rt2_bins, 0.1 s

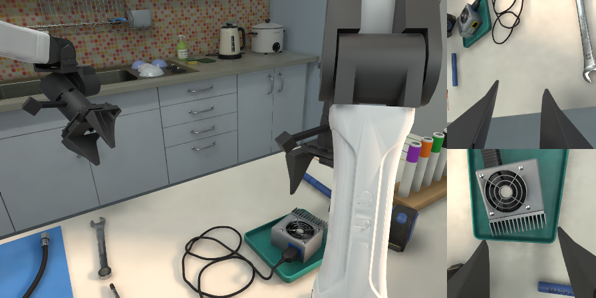R 365 -267 84, -12 8 -99, 50 87 1, 75. L 340 134 146, -15 -73 -66, -21 68 -70, 48. Camera -135 -246 412, 87 24 -43, 26 -97 -3

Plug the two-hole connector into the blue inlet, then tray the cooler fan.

0 130 128 138 128 125 128 1 128 128 128 128 128 128 91
